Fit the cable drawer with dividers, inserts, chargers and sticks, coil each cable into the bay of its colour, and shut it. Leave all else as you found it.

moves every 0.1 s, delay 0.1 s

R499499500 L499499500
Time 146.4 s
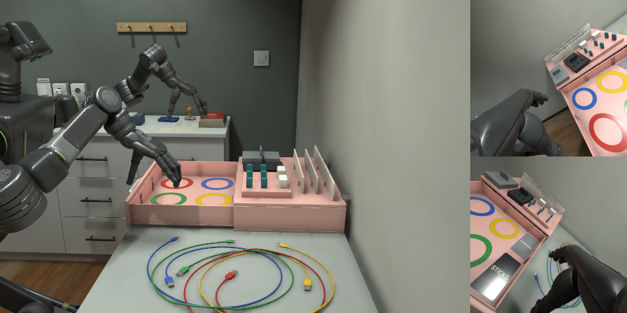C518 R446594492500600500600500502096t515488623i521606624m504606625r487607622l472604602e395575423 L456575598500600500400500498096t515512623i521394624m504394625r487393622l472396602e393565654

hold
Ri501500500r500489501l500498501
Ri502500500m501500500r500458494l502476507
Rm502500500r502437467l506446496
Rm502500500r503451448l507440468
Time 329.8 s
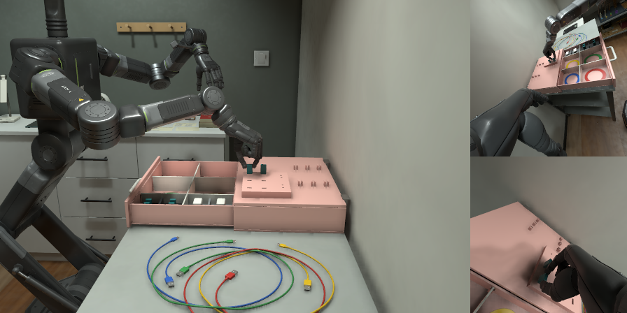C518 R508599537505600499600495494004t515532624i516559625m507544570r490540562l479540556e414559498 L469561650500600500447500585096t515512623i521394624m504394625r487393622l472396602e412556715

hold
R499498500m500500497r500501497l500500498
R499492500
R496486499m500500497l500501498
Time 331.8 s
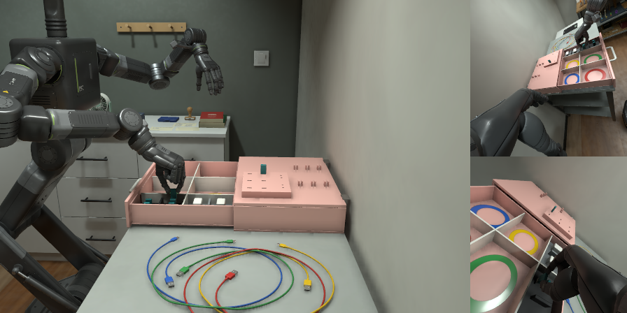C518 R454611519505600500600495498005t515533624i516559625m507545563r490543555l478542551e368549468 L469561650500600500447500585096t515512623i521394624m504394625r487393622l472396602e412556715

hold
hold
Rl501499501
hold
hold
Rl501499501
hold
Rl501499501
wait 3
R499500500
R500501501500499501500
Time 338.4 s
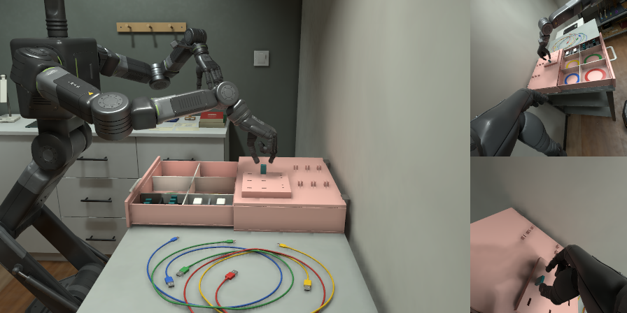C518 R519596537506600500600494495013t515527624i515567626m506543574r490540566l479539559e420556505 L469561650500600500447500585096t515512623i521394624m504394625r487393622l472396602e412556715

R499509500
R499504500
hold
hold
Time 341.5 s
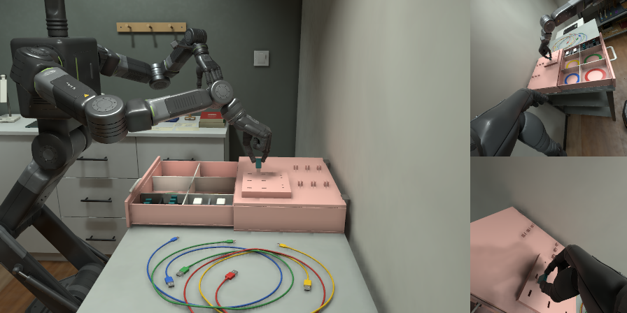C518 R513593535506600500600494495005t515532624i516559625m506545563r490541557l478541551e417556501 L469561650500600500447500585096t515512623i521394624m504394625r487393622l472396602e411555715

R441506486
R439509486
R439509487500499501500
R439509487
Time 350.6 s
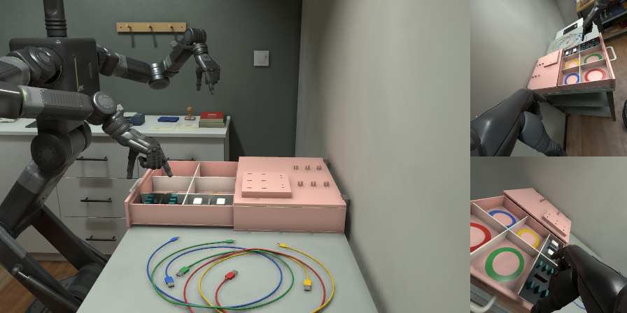C518 R438600519506600501600494498070t515489623i515605624m506544574r490540566l478539559e356534464 L469561650500600500447500585071t515512623i515395624m506457575r490460566l479461559e412556715

hold
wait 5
R503499502500505500500t500510502i500496501 Lt500496501i500508501
R506499504500510501500t500515502i500491502 Lt500491501i500514501
R511500508500517502500t500516498i500488501 L500499501t500489501i500515497
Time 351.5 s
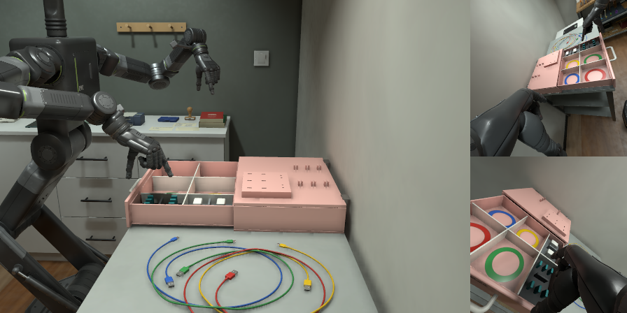C518 R438600520506600501600494494064t515493624i515601625m506544574r490540566l478539559e359537464 L469561650500600500447500585066t515510624i515401625m506457575r490460566l479461559e412556715

R516500510500523502500t500512492i500492499 L500498501t500489500i500513490
R519501512501528503500t501511486 Lt500489495i501513483
R521500513501530503500t501509486i500493490 Lt500488488i501511487
R521500513501531504500t501510490i501489482 L500499500t500488483i501510493
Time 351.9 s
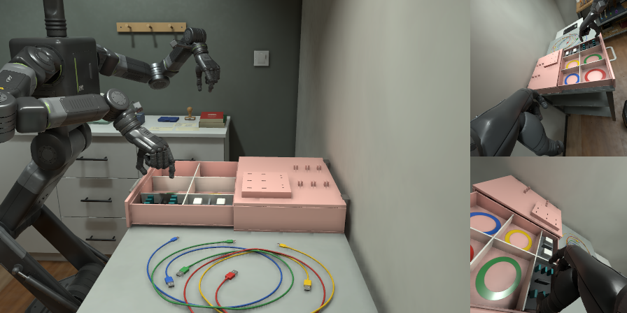C518 R444600523503600501595497468042t515510616i515590625m506544574r490540566l478539559e369549468 L469560650500600500447500585043t515496623i516419614m506457575r490460566l479461559e412555715

R520500513501532504500t501512495i501490484 Lt500491487i501509499
R520501513502532504500t501510498i501491492e549518530 Lt501489494i501505500
R519501513502531503500t501511499i501490498e548502527 Lt502490498i501505500
R520500512502531502500t501506500i502488500e546491525 Lt501494500i500501500
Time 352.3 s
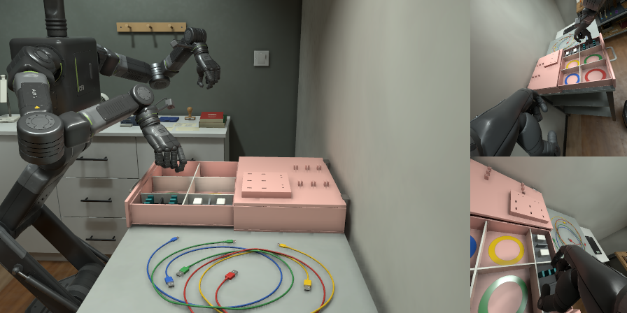C518 R452601528499600504572504431021t517523607i516576608m506544574r490540566l478539559e389562479 L469560650500600500447500585023t516482607i517431608m506457575r490460566l479461559e412555715

R520500512502531502500i501495500e542488525 Lt499501499i500503499m500500499r500499499l500500499
R520500512503531502500t500502500i500495500e539481524 Lt499504500i500502500l500500501
R520500512503531502500t500497500i500497500e536475523 Lt500498500l500500501
R520500512504532501500t500499500e533475524 Lt501496500m500500501
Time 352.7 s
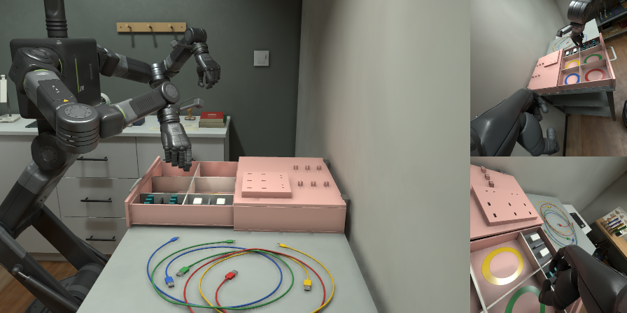C518 R460601533498600508537508408010t517530607i517566608m506544574r490540566l478539559e406558489 L469560650500600500447500585018t516478606i517434607m506457574r490460566l479461559e412556715

R520499512504532500500t500498500e528480524 Lt501495500r500500501
R519500513504531500500t500503499i500496499m500500498r500500499l500500499e524486525 Lt500499499i500502499
R519500513504531500500t500500499i500499500m500499500r500500501l501500500e523484526 Lt501497498i501505498m500500498r500500499l500500498
R519501512504531499500t500503499i500498499m500500499r500501500e521481525 Lt500501500i500501500m500499500r500501500l500500499
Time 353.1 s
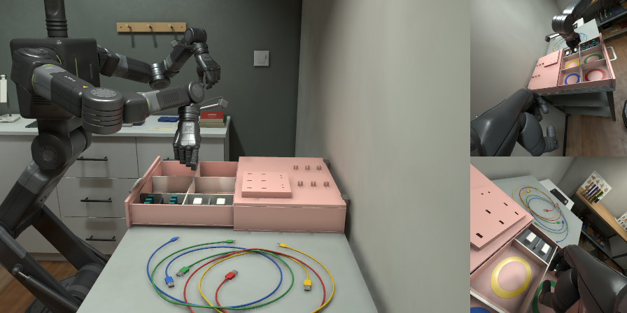C518 R469602538501599513495513401009t517529606i518563608m506544574r490540566l478539559e418550498 L469560650500600500447500585013t517474606i517434608m506457574r490459566l479461560e412555715

R520500512504531499500t500501500i500501500m500500501r500500501l500500501e520479525 Lt500497499i500502499m500500499r500500499
R519500511503529499500t500501501e517483525 Lt500499501i499497501m500500501r500500501
R517499511503527498500e515483523
R513499508502521498500e510486518
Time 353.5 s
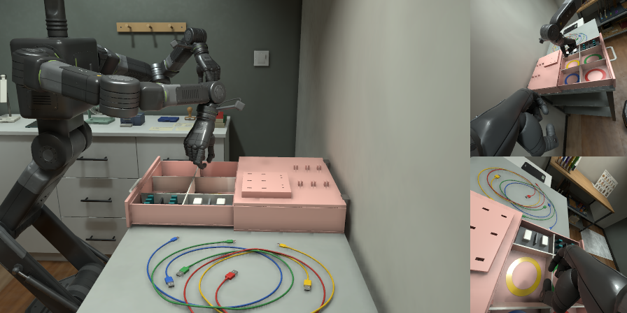C518 R478602544509598516451518414007t517531606i518562607m506543574r490540566l478539560e427541511 L469560650500600500447500585010t517471606i518435607m506457574r490460566l478461559e412555715

R508499505502514499500e506489512
R504499502501507499500e504494507
hold
hold
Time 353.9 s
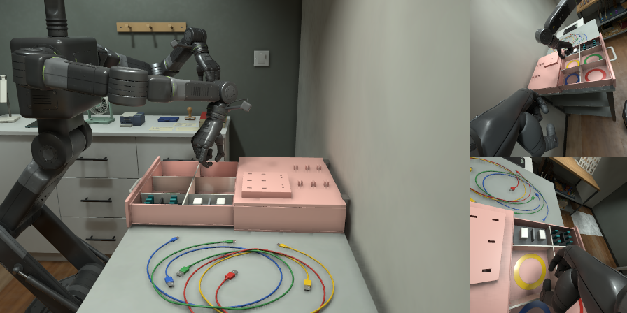C518 R481602546513598515437520425007t517531607i518563607m506543574r490540566l478539560e429538514 L469560650500600500447500585011t517471606i517434608m506457574r490460566l478461559e412555715

R499499499501500500500
hold
hold
L500499499500500499500
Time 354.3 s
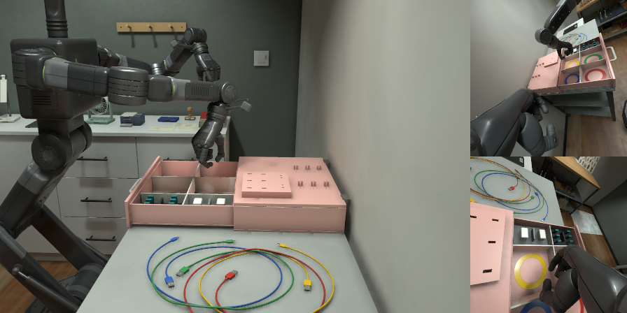C518 R481602546514598516437521425007t517531607i518563607m506543574r490540566l478539560e429538514 L469560650500600500447500585011t517471606i517434608m506457574r490460566l478461559e412556715

L502499498500500498500
L504498496499499496500e499498501
L507498494498499494500e498497502
L509497494498499492500e498497503
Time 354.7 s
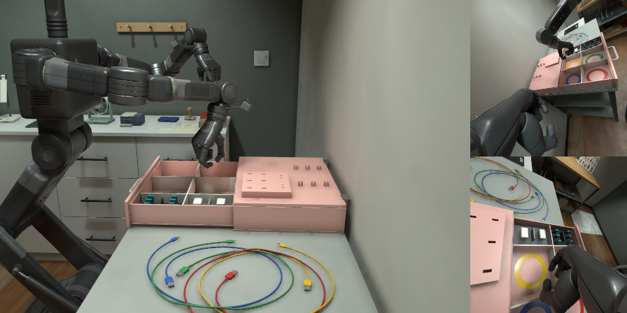C518 R481602546514598516437521425007t517531607i518563607m506543574r490540566l478539560e429538514 L471560649504600499446503584011t517471606i517434608m506457574r490460566l478461559e411555715

L511497493498499491500e498498503
L513495492498499489500e498498503
L515493491497499487500e497496504
L515493489496499485500e496498504
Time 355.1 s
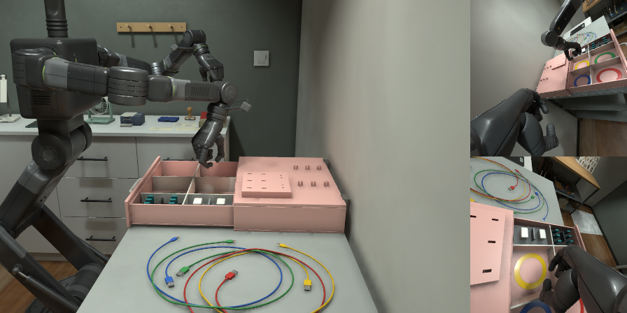C518 R481602546514598516437521425007t517531607i518563607m506543574r490540566l478539560e429538514 L476559646516599496446512583011t517471606i517434608m506457574r490460566l478461559e411554717

L516492488496500484500e496496505
L516490488496501482500e496497504
L516487487496501480500e496496505
L513485485496502479500e495497505
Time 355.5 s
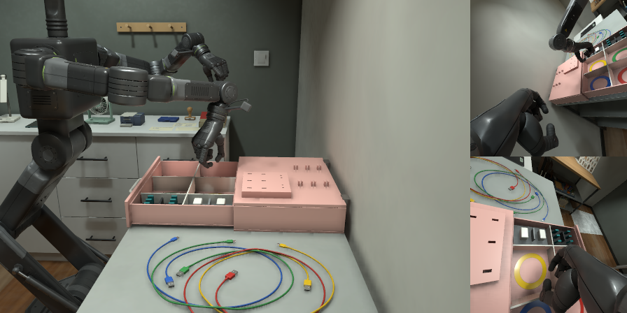C518 R481602546514598516437521425007t517531607i518563607m506543574r490540566l478539560e429538514 L483556642535593492450526583011t517471606i517434608m506457574r490460566l478461559e410553718

L511483484495503478500e495497505
L509480484495505476500e494495506
L506479484496506474500e493495507
L504474486497507471500e493493507
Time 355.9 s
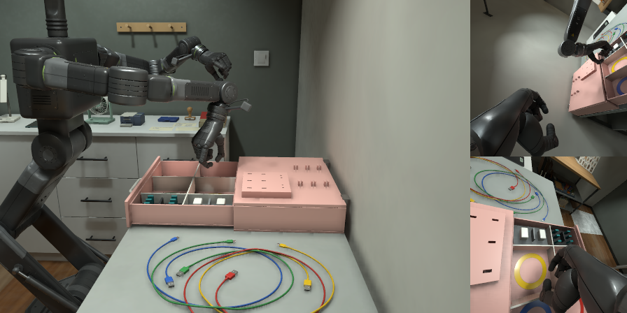C518 R481602546514598516437521425007t517531607i518563607m506543574r490540566l478539560e429538514 L489550636560578484464544582011t517471606i517434608m506457574r490460566l478461559e408551720

L502470488499507468500e493493507
L500466491502508463500e493493507
L495463492506509459500e493492507
L488463492510510455500e492491508
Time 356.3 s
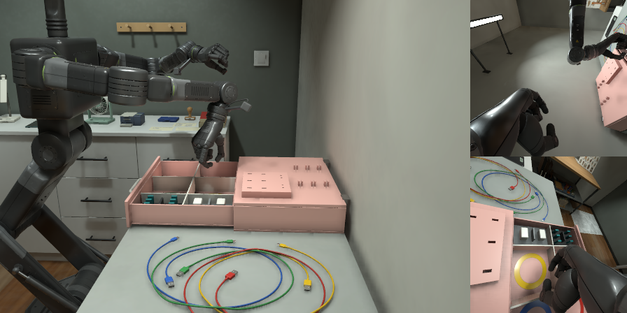C518 R481602546514598516437521425007t517531607i518563607m506543574r490540566l478539560e429538514 L492535631588540475499554584011t517471606i517434608m506457574r490460566l478461559e404548724

L479466490514511453500
L469475486516514453500
L461485483518517455500e492491507
L454497480521520457500e493491506
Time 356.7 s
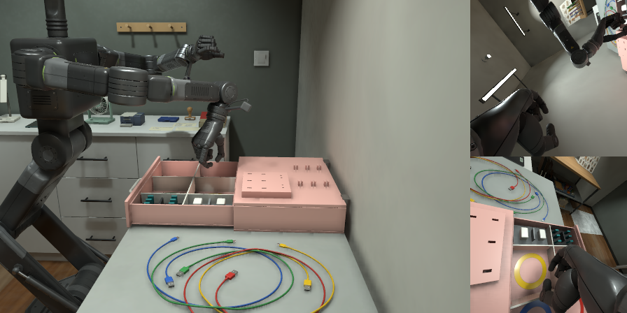C518 R481602546514598516437521425007t517531607i518563607m506543574r490540566l478539560e429538514 L485523627593493465535530589011t517471606i517434608m506457574r490460566l478461559e402545726

L450508478523522460500e496492504
L448519478525523461500
L449529479526525463500
L453537482527525466500
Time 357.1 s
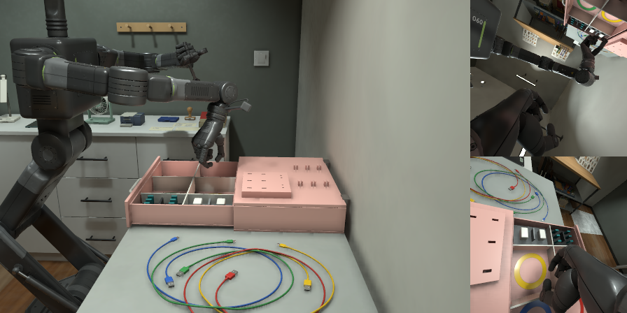C518 R481602546514598516437521425007t517531607i518563607m506543574r490540566l478539560e429538514 L465524618565462434562476575011t517471606i517434608m506457574r490460566l478461559e399542728

L458544487529525469500
L464550495530525470500
L470554504531525472500
L478555513532523475500
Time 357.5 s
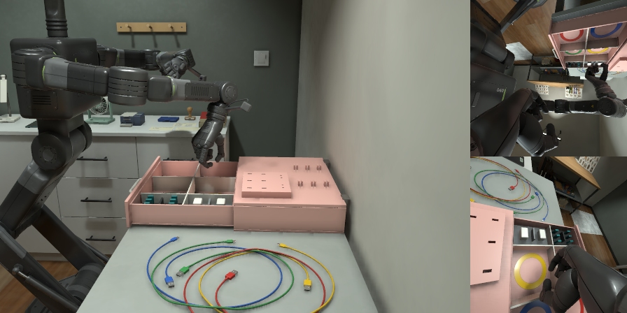C518 R481602546514598516437521425007t517531607i518563607m506543574r490540566l478539560e429538514 L445544613516477404556422528011t517471606i517434608m506457574r490460566l478461559e403537727

L485554521533521477500
L492551529533520478500
L498546535533518480500
L504541540533516482500
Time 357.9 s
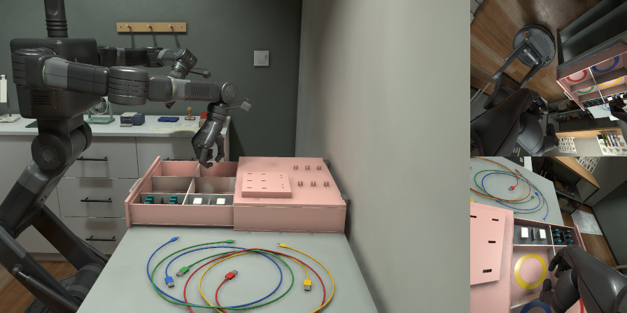C518 R481602546514598516437521425007t517531607i518563607m506543574r490540566l478539560e429538514 L439565620489514402533407483011t517471606i517434608m506457574r490460566l478461559e405535725

L509534542533514484500
L513526543532512485500
L515519544530510486500
L516513543528508487500
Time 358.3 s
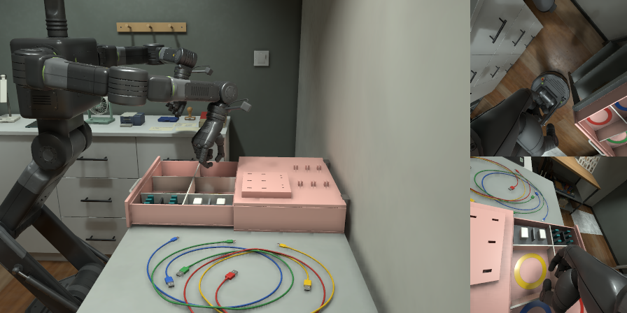C518 R481602546514598516437521425007t517531607i518563607m506543574r490540566l478539560e429538514 L443582640479562424501423437011t517471606i517434608m506457574r490460566l478461559e407531724

L516507540526506489500
L516502537525505490500
L514499533522504491500
L513496529520503492500
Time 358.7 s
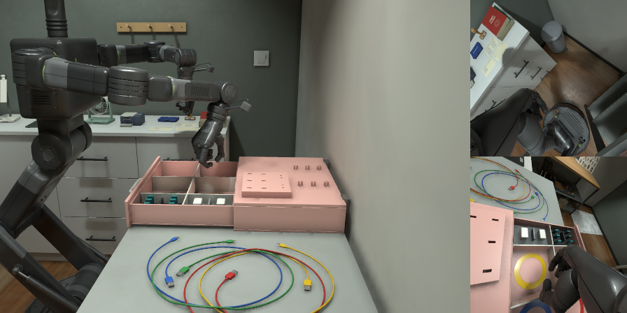C518 R481602546514598516437521425007t517531607i518563607m506543574r490540566l478539560e429538514 L449586656484584448487446417011t517471606i517434608m506457574r490460566l478461559e408529723

L511494525517502493500
L510493521514501494500
L507493518512500495500
L505494513509500496500
